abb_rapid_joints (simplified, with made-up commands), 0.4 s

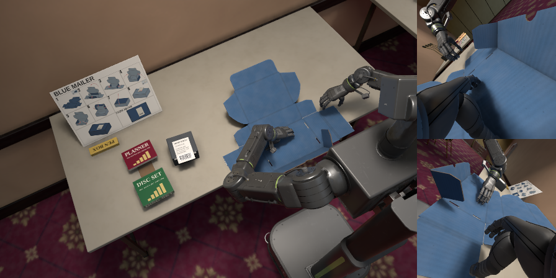R joints 27 55 -45 92 -88 56 120, 456 -249 827, 0 2 -100, 29 96 2, 62, tips 13 2 104, 18 77 105, 3 77 105, -11 77 102, -23 78 91. L joints 37 30 -69 86 74 -48 -49, 430 34 758, 1 -2 -100, -5 100 -2, 81, tips 12 31 89, 18 -110 90, 4 -110 91, -11 -111 87, -26 -105 71. Torso joints 772. Base. Camera -138 546 2112, 48 -15 -87, -43 -90 -9
T_ROB_R: MoveAbsJ [26.9,55.4,-45.3,92.0,-88.0,56.3,120.0], v10, fine, tool0;
T_ROB_R: g_MoveTo 62.2;
T_ROB_R: Set_thumb [12.8,1.9,104.5];
T_ROB_R: Set_index [18.0,76.5,105.5];
T_ROB_R: Set_middle [3.4,76.9,104.9];
T_ROB_R: Set_ring [-10.9,77.5,101.7];
T_ROB_R: Set_little [-23.4,78.4,90.5];
T_ROB_L: MoveAbsJ [36.7,30.4,-69.0,85.7,74.2,-48.1,-49.0], v10, fine, tool0;
T_ROB_L: g_MoveTo 80.6;
T_ROB_L: Set_thumb [12.5,31.1,89.0];
T_ROB_L: Set_index [18.1,-109.7,89.5];
T_ROB_L: Set_middle [3.5,-109.8,90.9];
T_ROB_L: Set_ring [-10.8,-111.3,87.4];
T_ROB_L: Set_little [-25.9,-104.5,70.7];
Set_torso [771.7];
Set_base [0.0,0.0,0.0];

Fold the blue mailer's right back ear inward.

T_ROB_R: MoveAbsJ [41.3,37.1,-47.2,56.5,-88.4,61.4,105.8], v400, fine, tool0;
T_ROB_R: g_MoveTo 62.5;
T_ROB_R: Set_thumb [12.9,1.3,104.2];
T_ROB_R: Set_index [18.0,76.4,105.5];
T_ROB_R: Set_middle [3.4,77.1,105.0];
T_ROB_R: Set_little [-22.9,78.8,90.7];
T_ROB_L: MoveAbsJ [36.8,29.6,-69.5,84.4,73.5,-48.5,-48.4], v20, fine, tool0;
T_ROB_L: Set_thumb [14.5,28.1,91.0];
T_ROB_L: Set_index [18.2,-109.7,89.5];
T_ROB_L: Set_middle [1.6,-107.8,93.9];
T_ROB_L: Set_ring [-10.7,-110.5,88.1];
T_ROB_L: Set_little [-26.1,-105.0,69.7];
Set_base [0.0,-0.1,0.0];
